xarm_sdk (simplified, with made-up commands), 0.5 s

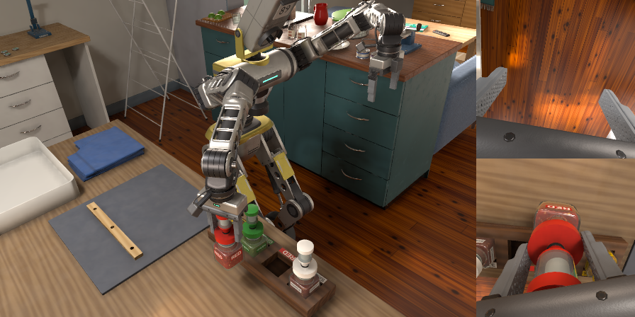R 484 -524 189, 0 0 -100, -94 -34 0, 59. L 475 141 332, 0 0 -100, 0 100 0, 110. Base. Camera 1089 -933 894, -66 51 -56, 65 76 -8
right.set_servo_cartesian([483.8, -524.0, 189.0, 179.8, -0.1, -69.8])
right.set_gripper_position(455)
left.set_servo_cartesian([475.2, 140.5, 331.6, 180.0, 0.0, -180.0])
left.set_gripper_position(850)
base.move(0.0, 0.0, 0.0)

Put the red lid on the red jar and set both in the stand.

right.set_servo_cartesian([535.0, -450.7, 184.9, 179.8, 0.0, -12.6])
right.set_gripper_position(392)
left.set_servo_cartesian([474.8, 140.9, 331.5, 180.0, 0.0, -180.0])
base.move(-0.2, 0.0, 0.0)
